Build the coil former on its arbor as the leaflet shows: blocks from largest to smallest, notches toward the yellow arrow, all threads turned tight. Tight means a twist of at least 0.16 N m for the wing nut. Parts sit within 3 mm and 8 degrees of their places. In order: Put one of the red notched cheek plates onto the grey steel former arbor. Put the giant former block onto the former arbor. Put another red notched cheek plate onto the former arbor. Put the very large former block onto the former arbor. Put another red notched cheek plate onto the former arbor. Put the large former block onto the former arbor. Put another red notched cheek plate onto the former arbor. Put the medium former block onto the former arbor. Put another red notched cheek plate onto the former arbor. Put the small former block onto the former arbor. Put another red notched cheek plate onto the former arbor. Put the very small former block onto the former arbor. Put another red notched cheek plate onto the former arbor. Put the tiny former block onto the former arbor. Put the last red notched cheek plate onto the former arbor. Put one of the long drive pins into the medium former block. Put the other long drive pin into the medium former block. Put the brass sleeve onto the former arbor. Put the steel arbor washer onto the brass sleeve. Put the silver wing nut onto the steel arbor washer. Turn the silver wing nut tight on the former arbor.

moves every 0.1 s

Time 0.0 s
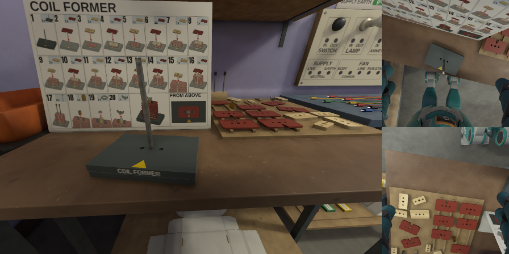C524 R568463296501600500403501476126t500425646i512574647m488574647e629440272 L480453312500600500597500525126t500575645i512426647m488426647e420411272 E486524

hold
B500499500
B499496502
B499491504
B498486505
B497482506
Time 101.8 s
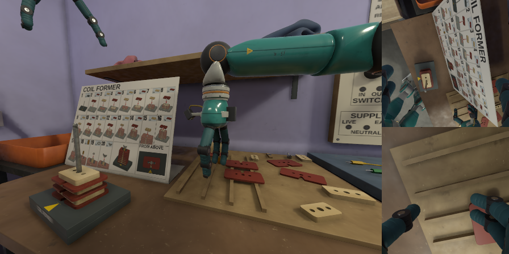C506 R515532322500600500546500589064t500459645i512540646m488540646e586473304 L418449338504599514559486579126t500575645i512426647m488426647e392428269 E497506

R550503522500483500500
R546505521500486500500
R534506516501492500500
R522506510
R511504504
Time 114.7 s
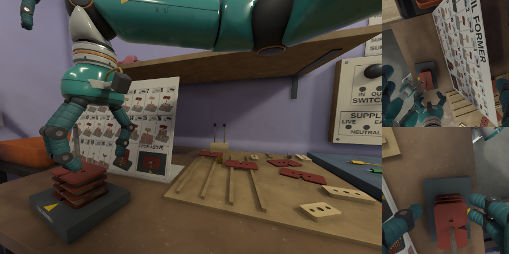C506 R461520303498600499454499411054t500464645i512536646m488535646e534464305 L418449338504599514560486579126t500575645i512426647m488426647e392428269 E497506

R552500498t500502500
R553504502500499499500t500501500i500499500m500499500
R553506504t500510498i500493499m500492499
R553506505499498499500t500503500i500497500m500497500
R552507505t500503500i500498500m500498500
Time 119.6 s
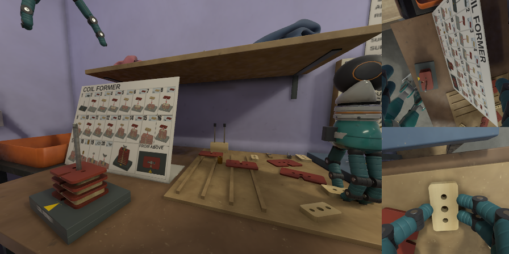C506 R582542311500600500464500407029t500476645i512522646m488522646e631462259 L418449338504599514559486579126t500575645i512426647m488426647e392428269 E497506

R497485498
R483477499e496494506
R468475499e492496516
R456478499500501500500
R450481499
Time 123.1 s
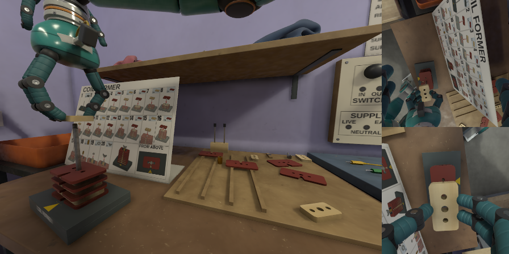C506 R444502308500600499455499411029t500476645i512522646m488522646e518453296 L418449338504599514560486579126t500575645i512426647m488426647e392428269 E497506

R500510500
R500510500
R500509500
R500507500
R500504500
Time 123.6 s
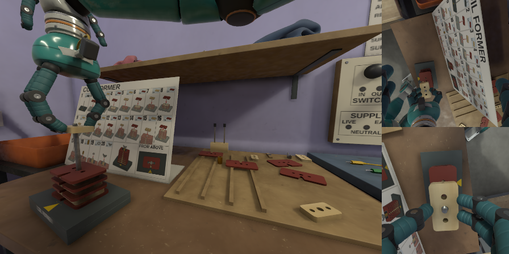C506 R444507308500600499455499411029t500476645i512522646m488522646e518456297 L418449338504599514559486579126t500575645i512426647m488426647e392428269 E497506

hold
hold
hold
R500508500
R500516500
R500524500
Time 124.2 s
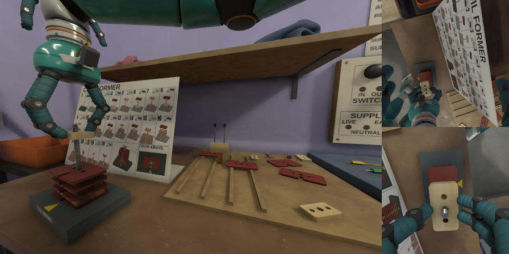C506 R444510308499600499455499411029t500476645i512522646m488522646e518458298 L418449338504599514559486579126t500575645i512426647m488426647e392428269 E497506

R500528500
R499528499
R499525499
R500520499
R500512499t500517494i500487496m500488496
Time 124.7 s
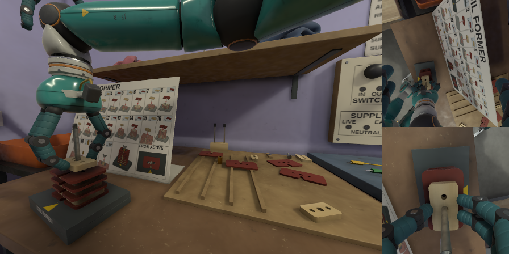C506 R444524308500600499455499411029t500476645i512522646m488522646e519465299 L418449338504599514559486579126t500575645i512426647m488426647e392428269 E497506

R500505500t500506498i500496499m500496499
R500502500t500499500i500501500m500501500
Rt500498500i500502500m500502500
Rt500497500i500503500m500503500
Rt500496500i500504500m500504500
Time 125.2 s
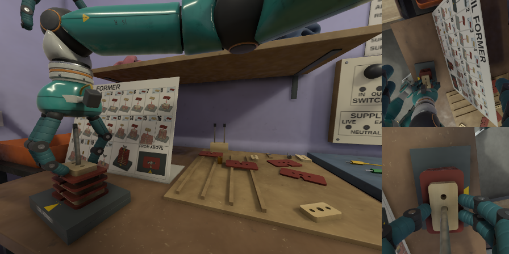C506 R444525308499600499455499411034t500473645i512524646m488524646e519466299 L418449338504599514559486579126t500575645i512426647m488426647e392428269 E497506

Rt500494500i500506500m500506500
Rt500496500i500505500m500505500
Ri500504500
Rm500502500
hold
hold
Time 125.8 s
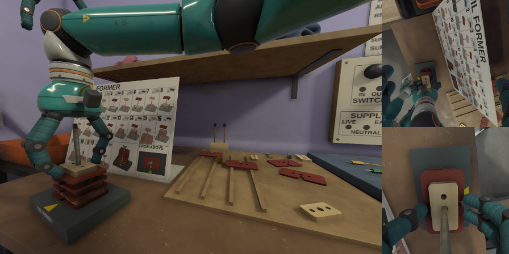C506 R444525308499600499455499411046t500468645i512531646m488531646e519466299 L418449338504599514559486579126t500575645i512426647m488426647e392428269 E497506

R500495500
R500489500
R500487500
R500488500
R500492500
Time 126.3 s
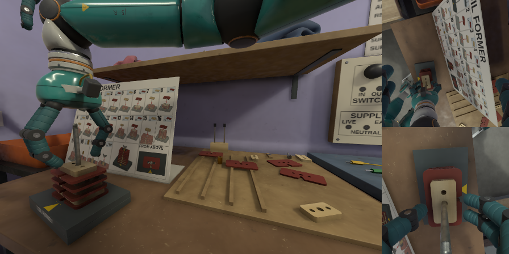C506 R444521308499600499455499411046t500468645i512531646m488531646e519463299 L418449338504599514559486579126t500575645i512426647m488426647e392428269 E497506

hold
hold
hold
hold
Re498512501
Re500522502
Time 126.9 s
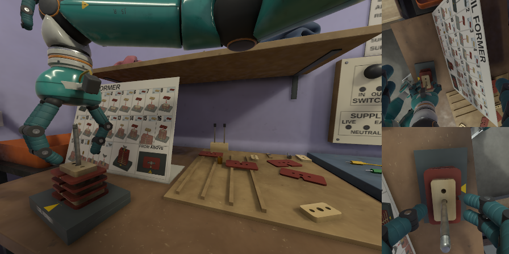C506 R444520308500600499455499411046t500468645i512531646m488531646e519465299 L418449338504599514560486579126t500575645i512426647m488426647e392428269 E497506

Re498524501
R500500501e497522499
Re497517498
hold
R500501500
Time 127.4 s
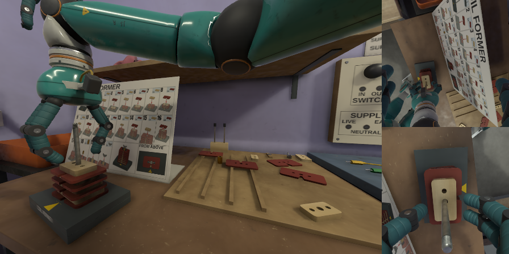C506 R444520308499600499455499411046t500468645i512531646m488531646e518474299 L418449338504599514560486579126t500575645i512426647m488426647e392428269 E497506

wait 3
Rt500495503i500505502m500505502
Rt500483504i500519503m500519503
Rt500466502i500528502m500528502
Rt500465498i500536498m500536498
Rt500477497
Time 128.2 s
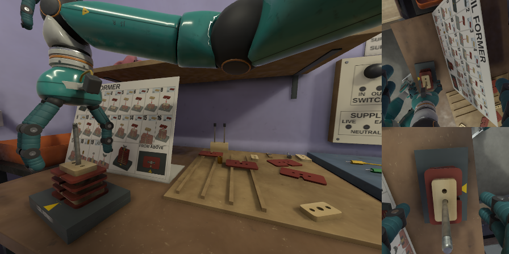C506 R444520308499600499455499411104t500437649i512559650m488559649e518474299 L418449338504599514559486579126t500575645i512426647m488426647e392428269 E497506

Rt500489497i500515497m500515497
Rt500493498
hold
Rt500498500
R501500499t500505500i500497500m500497500
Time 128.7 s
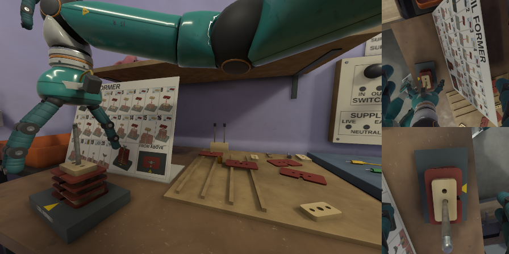C506 R444520308499600499455499411126t500424645i512573647m488573647e518474299 L418449338504599514559486579126t500575645i512426647m488426647e392428269 E497506

R507498497t500513500i500488500m500488500
R515496494i500488500m500488500e515497508
R529494490t500510500i500489500m500489500e530494514
R542494489t500507500i500489500m500489500e544490518
R550501496500497500500t500506500i500489500m500489500e550492517
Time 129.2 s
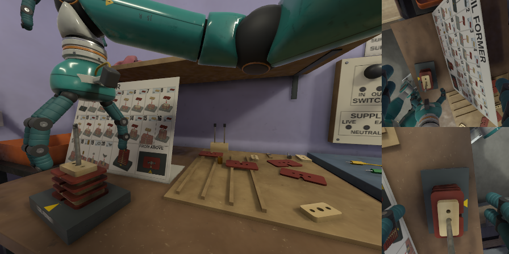C506 R456518304499600500455499411101t500440646i512558647m488557647e530472305 L418449338504599514559486579126t500575645i512426647m488426647e392428269 E497506

R553508504500494500500t500506500i500489500m500489500e554499514
R553514511500493500500t500507500i500489498m500489498
R551518515500493499500t500508499i500489493m500489493
R549517518500493499500t500508499i500493495m500495497
R550518518500494499500t500509498i500495494m500495494
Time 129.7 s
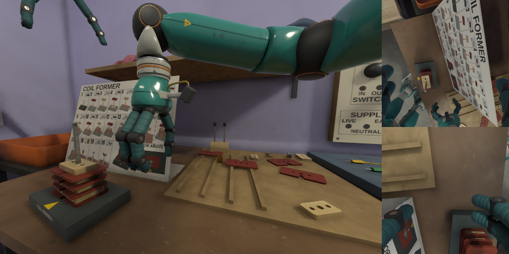C506 R484524310499600500466500406073t500450645i512540642m488540642e559475309 L418448338504599514560486579126t500575645i512426647m488426647e392427269 E497506

R550517518500494500500t500509495i500498497
R550516518500493500500t500504497i500499499m500499499
R550514520500493500500t500506502i500495498m500495498
R550512521500493500500t500502496i500500499m500500499
R550509523500493500500t500504499i500498500m500498500
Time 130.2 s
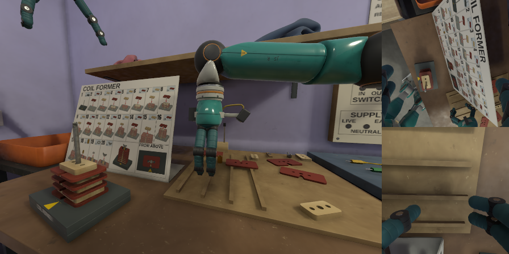C506 R508532319499600499477499403059t500459643i512536639m488536639e585479304 L418448338504599514559486579126t500575645i512426647m488426647e392427269 E497506

R550507524500493499500t500499497i500503500m500502500
R549505525501494499500t500500497
R548504526501494500500i500502500e530493483
R548502527500493500500t500500498m500501500
R548501527500493500500
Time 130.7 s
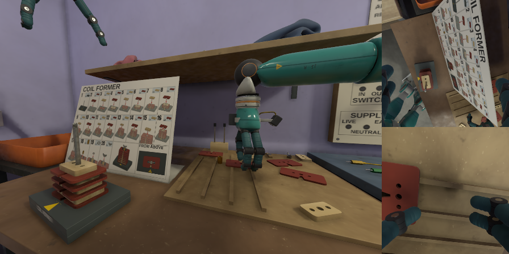C506 R538536334500600499491499400059t500461638i512538639m488537639e602477295 L418448338504599514560486579126t500575645i512426647m488426647e392427269 E497506

R547501527501493500500
R548500528501493500500
R548500528501493500500
R547500528501494500500
R546501526501494500500
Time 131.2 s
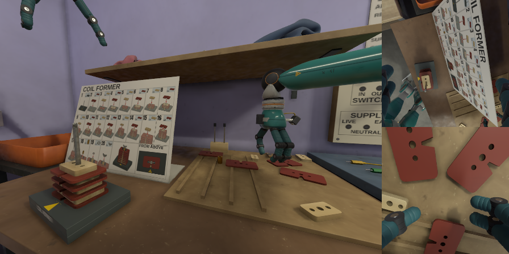C506 R564536349499600500504500400060t500461638i512538639m488538639e610476289 L418449338504599514559486579126t500575645i512426647m488426647e392428269 E497506

R544501524501494500500
R535502519
R523502512
R511501506500500499500
hold
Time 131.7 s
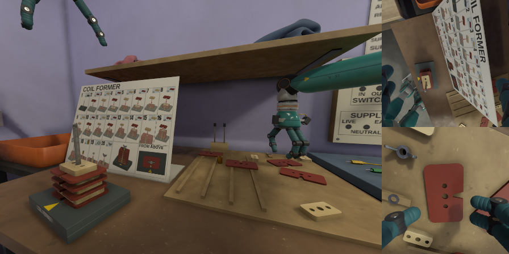C506 R581536357499600499509500400060t500461638i512538639m488538639e611476288 L418449338504599514559486579126t500575645i512426647m488426647e392428269 E497506

hold
hold
R501507500
R503513500
R503516499500501500500
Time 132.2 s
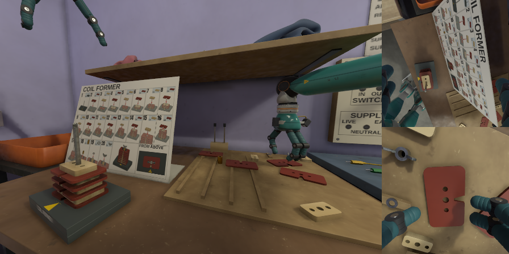C506 R581539357500600500509500400060t500461638i512538639m488538639e611477288 L418449338504599514559486579126t500575645i512426647m488426647e392428269 E497506

R502514499
R501511500
R501509500
R500506500
hold
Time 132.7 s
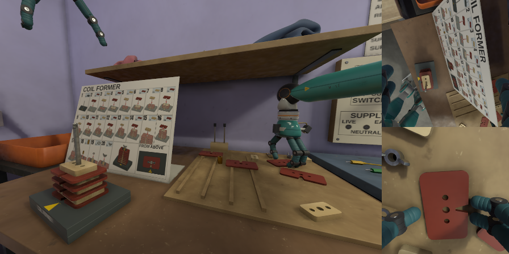C506 R582544357500600500508500400059t500461637i512538638m488538639e611480288 L418449338504599514559486579126t500575645i512426647m488426647e392428269 E497506

hold
Rt500502498i500496494m500496494
R500505499t500505494i500495493
R500505499i500495493m500496493
R500505499t500504496i500496497m500496496
R500504500t500501498m500501501
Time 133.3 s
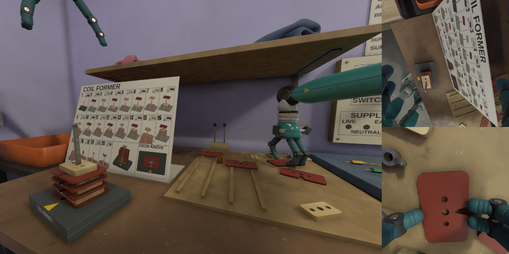C506 R582545357500600500508500400050t500466631i512532631m488532631e611480288 L418449338504599514559486579126t500575645i512426647m488426647e392428269 E497506

R501504500t500502503m500498501
R501504500t500501505
Rm500497499
Rt500503500i500496499m500495497
hold
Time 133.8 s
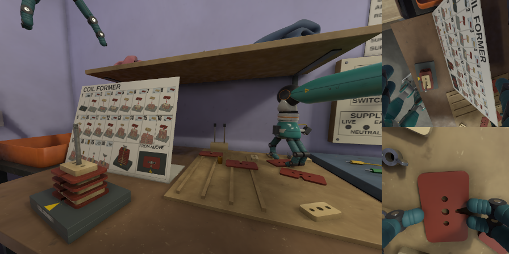C506 R582545357500600501508501400049t500466633i512532631m488532631e611480288 L418449338504599514559486579126t500575645i512426647m488426647e392428269 E497506

Ri500496499
R500504499
Ri500497500m500497500
R500503500m500498500
R501502500
R501501499
hold
R500500500
R500499500t500504499
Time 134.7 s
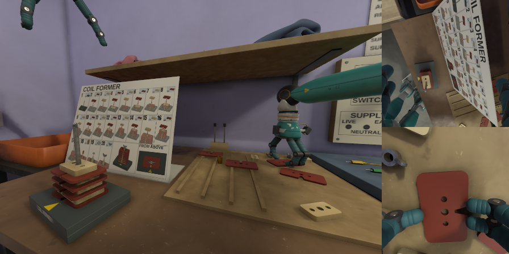C506 R582545357500600500508500400048t500466633i512531631m488531631e611480288 L418449338504599514559486579126t500575645i512426647m488426647e392428269 E497506

R500497500
R500495500t500504498i500496500m500497500
R500494500
R500493500t500505497i500495499m500496499
hold
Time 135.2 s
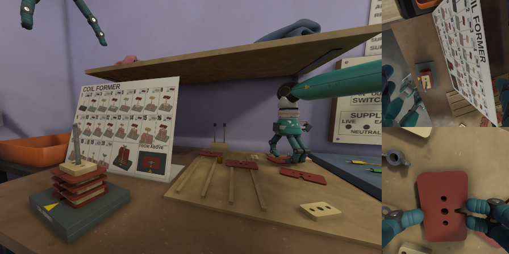C506 R582543357500600500508500400048t500466632i512531631m488531631e611479288 L418449338504599514559486579126t500575645i512426647m488426647e392427269 E497506

Rt500506497m500495498
R500500500
Ri500494498m500495499
R500498500
R499491499
R496484497
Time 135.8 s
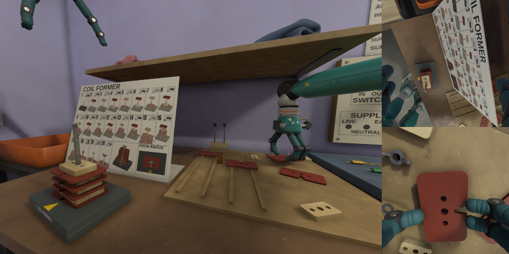C506 R582540357500600500508500400048t500466631i512531631m488531632e611478288 L418449338504599514560486579126t500575645i512426647m488426647e392428269 E497506

R482484490500502500500e502489498
R467488482500504500500
R458493476500505500500
R454497473499506500500
R452500472499506500500
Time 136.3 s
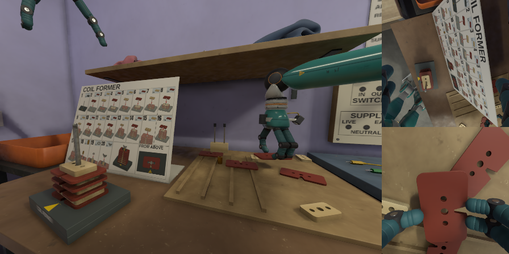C506 R564536347500600500501500400048t500466631i512531631m488531632e611475288 L418449338504599514559486579126t500575645i512426647m488426647e392428269 E497506

R451500472499506500500
R451500472499506500500
R451500472499506500500
R452500472499506500500
R451498473500506500500
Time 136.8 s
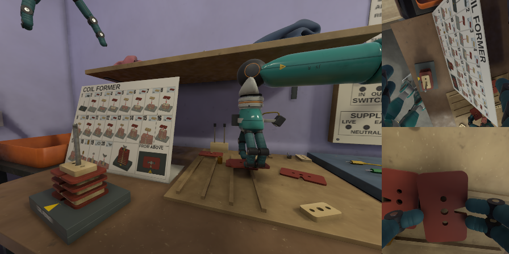C506 R535536330500600500488500401048t500466631i512531631m488531632e603478295 L418449338504599514559486579126t500575645i512426647m488426647e392428269 E497506

R450495475500507500500e470501518
R450491477499507500500e465498519
R449488479499506500500
R449484482500506501500
R450480486500506501500
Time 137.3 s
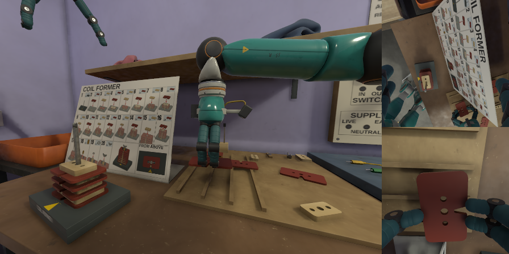C506 R510530320500600500477500403048t500466631i512531631m488531632e583477304 L418449338504599514559486579126t500575645i512426647m488426647e392427269 E497506

R450477488499506500500
R452474491499506500500
R452471493500506501500
R453469494500506500500
R454469495500506500500
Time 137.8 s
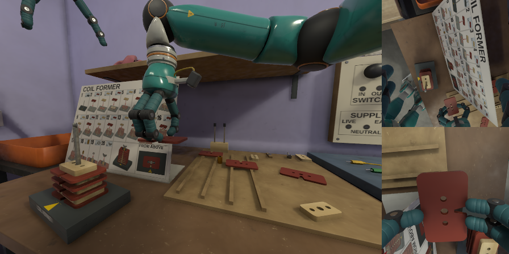C506 R481514315500600500465500406048t500466631i512531631m488531632e557470309 L418449338504599514560486579126t500575645i512426647m488426647e392427269 E497506

R453469495500506500500
R453471495500506500500e454468490
R452475493500506501500e454471487
R454481492500505501500e454482485
R457490490e457490483
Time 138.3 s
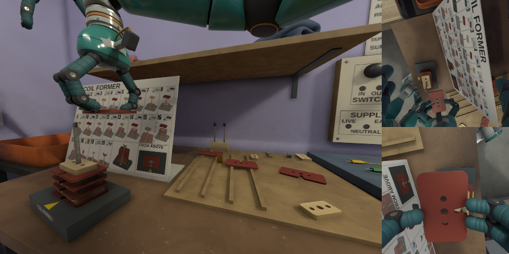C506 R456500312500600499455499410048t500466631i512531631m488531632e531457303 L418448338504599514559486579126t500575645i512426647m488426647e392427270 E497506

R462495490500501500500e462494483
R471501491
R479501493
R489503497
hold
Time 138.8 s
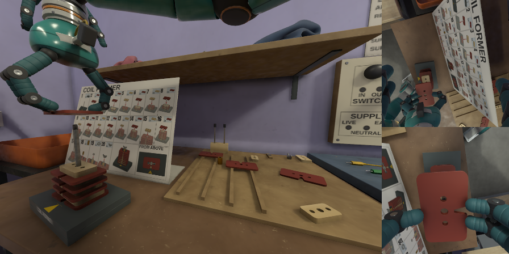C506 R444502308500600500455500411048t500466631i512531631m488531632e517456296 L418449338504599514559486579126t500575645i512426647m488426647e392428269 E497506

hold
hold
hold
R500505499501500502500
R501511498
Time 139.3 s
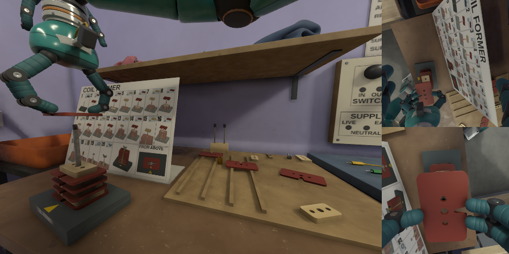C506 R444503308498600501455500411048t500466631i512531631m488531632e518457297 L418449338504599514559486579126t500575645i512426647m488426647e392428269 E497506

R501512499500501501500
R500510500
R500510500
R500510500
R500509500
